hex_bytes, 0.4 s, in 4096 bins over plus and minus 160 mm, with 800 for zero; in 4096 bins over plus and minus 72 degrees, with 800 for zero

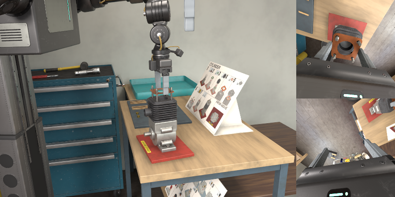R 98 21 679, 0 100 0, 12 0 99, 110. L 44 268 1020, 0 100 0, 28 0 -96, 80. Base. Camera 518, -1 29 96, 100 4 0

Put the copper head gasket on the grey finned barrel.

8008008008008008000007FF80690C8008008004BC800800800
